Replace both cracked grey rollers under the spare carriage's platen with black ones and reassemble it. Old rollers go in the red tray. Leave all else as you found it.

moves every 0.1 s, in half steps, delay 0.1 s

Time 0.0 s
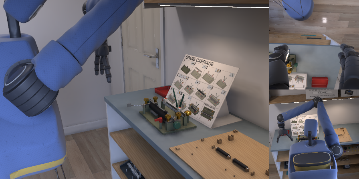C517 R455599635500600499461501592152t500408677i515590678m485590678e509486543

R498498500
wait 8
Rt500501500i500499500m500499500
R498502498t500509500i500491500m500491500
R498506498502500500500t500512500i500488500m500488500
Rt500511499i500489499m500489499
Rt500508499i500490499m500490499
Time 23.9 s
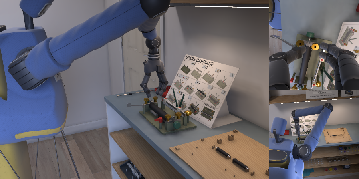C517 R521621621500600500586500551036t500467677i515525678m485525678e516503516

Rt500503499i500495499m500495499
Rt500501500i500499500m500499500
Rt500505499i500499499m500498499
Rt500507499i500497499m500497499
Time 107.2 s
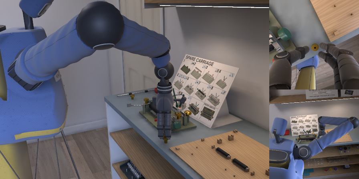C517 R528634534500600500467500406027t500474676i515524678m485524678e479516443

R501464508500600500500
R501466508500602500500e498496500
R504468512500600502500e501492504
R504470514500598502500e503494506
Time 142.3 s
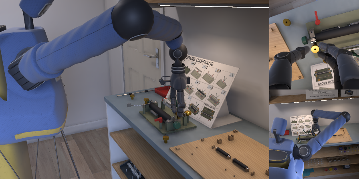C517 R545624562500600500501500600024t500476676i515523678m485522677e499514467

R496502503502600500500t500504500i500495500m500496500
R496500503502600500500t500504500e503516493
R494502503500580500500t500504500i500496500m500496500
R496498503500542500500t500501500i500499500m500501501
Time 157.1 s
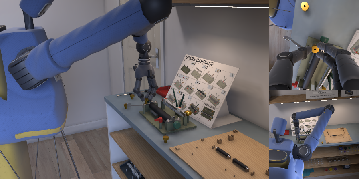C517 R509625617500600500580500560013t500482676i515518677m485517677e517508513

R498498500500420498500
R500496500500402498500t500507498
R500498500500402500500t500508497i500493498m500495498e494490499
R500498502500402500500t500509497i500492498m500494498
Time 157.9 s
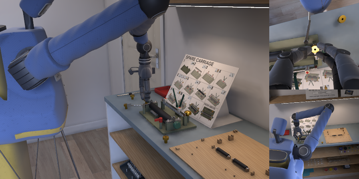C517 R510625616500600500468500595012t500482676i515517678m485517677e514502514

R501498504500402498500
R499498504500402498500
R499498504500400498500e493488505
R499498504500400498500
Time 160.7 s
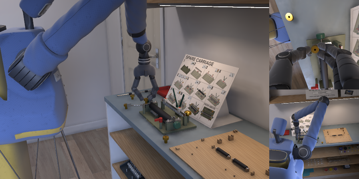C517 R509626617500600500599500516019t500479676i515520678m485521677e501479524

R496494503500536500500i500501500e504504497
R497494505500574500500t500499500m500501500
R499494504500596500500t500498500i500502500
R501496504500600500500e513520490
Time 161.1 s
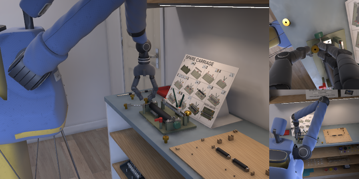C517 R509625617500600500599500490021t500477676i515521678m485521677e502479524

R501494504500602500500m500501501
R499496504500600500500
R498496502500600500500e515522490
R500498502500600502500
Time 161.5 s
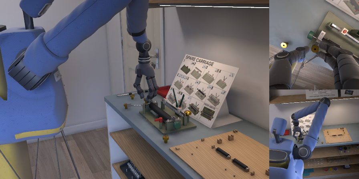C517 R509624618500600500561500421025t500476676i515523678m485523678e505484521

R501498504500600500500e513520492
R500500502500600500500
R500498502500600500500e511520492
R500498500500600500500
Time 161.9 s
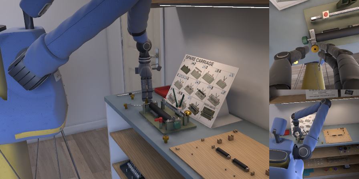C517 R510625618500600500493500400025t500476676i515523678m485523678e508488519

R500496500498600500500e511520492
R500498500500600502500
R500500500500600500500e511520490
R500500500500600500500
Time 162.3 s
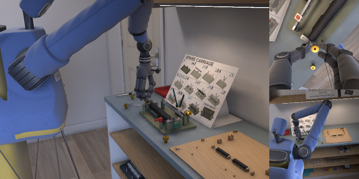C517 R511624617500600500429500430025t500476676i515523678m485523678e510492517

R498498500498600500500e509516495
R498498498500600502500
R496498501500600500500e511520490
R498498498500600500500
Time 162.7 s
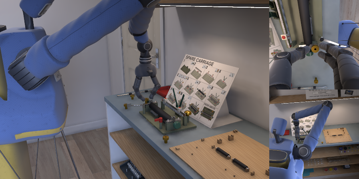C517 R511624617500600500401500486025t500476676i515523678m485523678e511495516

R498498498498600500500e509518493
R496498499500600502500
R496498501500600500500e509518493
R496498501500600500500
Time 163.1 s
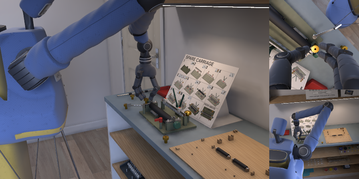C517 R510624616500600500422500563025t500476676i515523678m485523678e513500514

R496498503500600500500e507516495
R496498501500600502500
R496498501500600502500e507518493
R494500501500598500500
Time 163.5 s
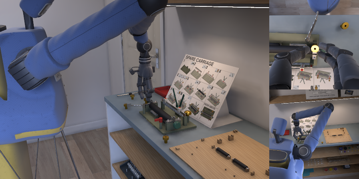C517 R510624616500600500482500598025t500476676i515523678m485523678e515503513

R494500503498600500500
R494502503500602500500t500503501i500497501m500495500e508518497
R496502503500600500500t500504501i500496501
R496502503500598500500t500504500i500496500m500494499
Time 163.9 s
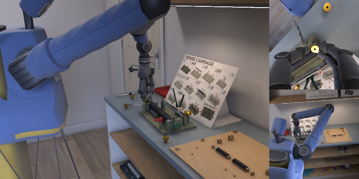C517 R510625616500600500544500590024t500476676i515523678m485522678e516505513

R496500503500572502500t500502499i500498499m500498499e507518495
R498500500500532500500t500504499i500496499m500496499
Rt500507497i500495498m500495498
R496498503500500500500t500507498
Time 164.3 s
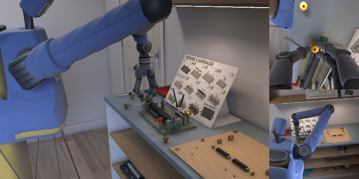C517 R510626617500600500582500558017t500479676i515519678m485518678e517507513

hold
Rt500504499m500496499
R498498500500472500500i500497499
R498498500500432498500m500497499
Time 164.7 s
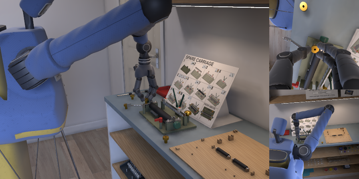C517 R509626617500600500582500557014t500481676i515518677m485517677e517507513

R500498500500408498500t500505498e494488499
R500498500500400500500i500496499m500496499
R500496502500400500500t500506498i500495499m500495499e492486499
R500498502500402500500
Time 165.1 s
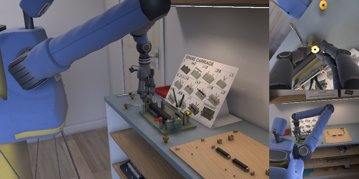C517 R510626616500600500537500593014t500481676i515518678m485517677e516505513

R500498502500400498500e492486503
R500498502500402498500t500506498m500495498
R498496502500402498500e494486503
R498498502500400500500
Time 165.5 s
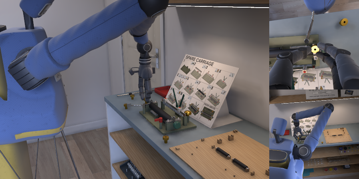C517 R510626616500600500459500591014t500481676i515518678m485516678e514501514

R498498502500402500500e493486505
R498498502500402498500
R499496504500400498500
R499498504500400498500e495486505
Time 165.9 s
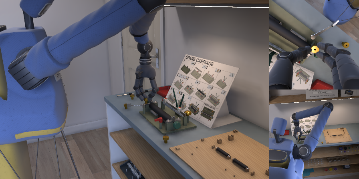C517 R511626617500600500410500543014t500481676i515518678m485516678e513498515

R499498504500400500500
R498498502500400500500e491484505
R498498502500402498500
R496496503500400498500
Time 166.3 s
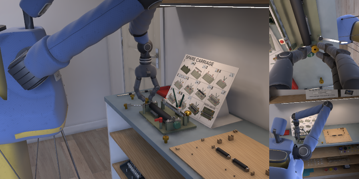C517 R511626617500600500404500473014t500481676i515518678m485517678e511494517

R496498503500398498500e493484507
R496498503500398500500
R496496503500398500500e491484505
R496498503500398500500
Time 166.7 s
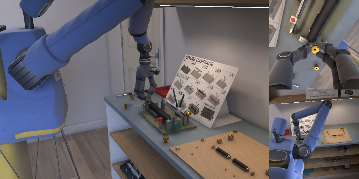C517 R510625618500600500446500416014t500481676i515518678m485517678e509490519

R496498503500398498500e489482508
R496498503500396498500
R496496501500398498500e489482506
R496498501500398500500
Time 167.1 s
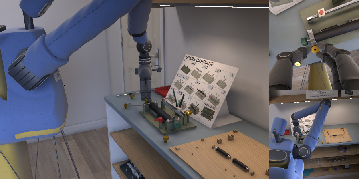C517 R510625618500600500518499402014t500481676i515518678m485517678e507486521

R496498501500400500500e490484503
R496498501500400500500
R496496501500400500500e489482506
R496498501500402500500t500504499i500497499m500496499
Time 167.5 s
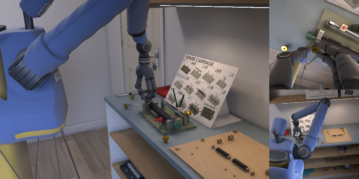C517 R509625617500600500573500431014t500481676i515518678m485516677e505483523

R498498500500402500500t500501500i500499500m500499500e488484504
R498498500502400500500t500499500i500501500m500501500
R496498501500422498500t500498500i500502500m500502500
R496498501500460500500t500497500i500504500m500504500
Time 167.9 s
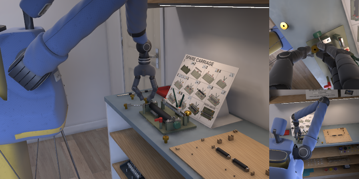C517 R509625617500600500600500503016t500480677i515519678m485517678e502479524

Rt500497500
R498498502500500500500
Rm500502500
R498496502500522500500i500501500e502502500
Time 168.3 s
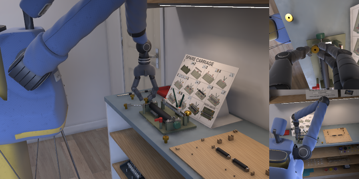C517 R509625617500600500599500513022t500477677i515522678m485521678e502479524

R498496502500560500500
R498494502500588500500t500499500m500501500
R499496504500598500500m500501500e513520490
R499494504500600500500
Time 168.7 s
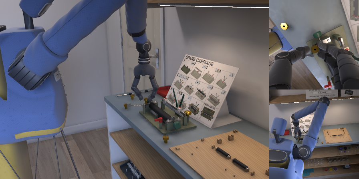C517 R509625617500600500595500469024t500476677i515523678m485522678e503481523

R499494504500600500500
R501496504500600500500e513520490
R500498502500602500500
R500498502500602500500e513520492
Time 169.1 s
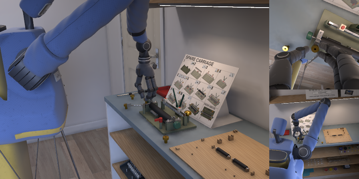C517 R510624618500600500550500413025t500476677i515523678m485523678e506485521

R500498502500602500500
R500498502500604500500e513522492
R500500502500604502500
R500498502500604500500e513522490
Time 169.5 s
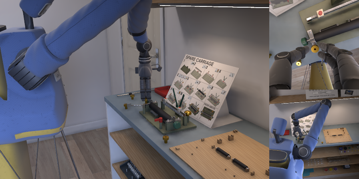C517 R510625618500600500488500401025t500476677i515523678m485523678e507488520

R500498500500602500500
R500498498498602500500e511518492
R500498500500600502500
R498498500500600500500e509518491
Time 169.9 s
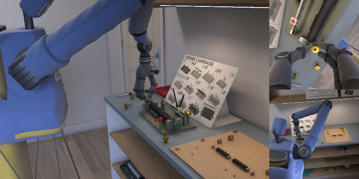C517 R511625617500600500424500436025t500476677i515523678m485523678e510492517

R498500498498598500500
R496498499498598500500e509518493
R498498500500598500500
R498498498500598500500e509518491
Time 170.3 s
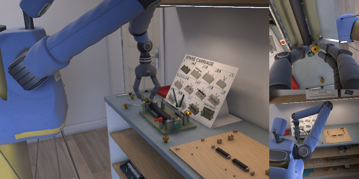C517 R511625617500600500401500511025t500476677i515523678m485523678e512497516

R496498499500598500500
R496498501500600500500e509518491
R496498501500598500500
R496498501500598502500e508520489
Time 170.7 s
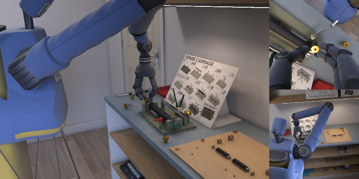C517 R510625616500600500426500567025t500476677i515523678m485523678e513499515

R496498501500600502500
R496498501500598500500e509518493
R494500501500600500500
R494500503500600500500e507518495
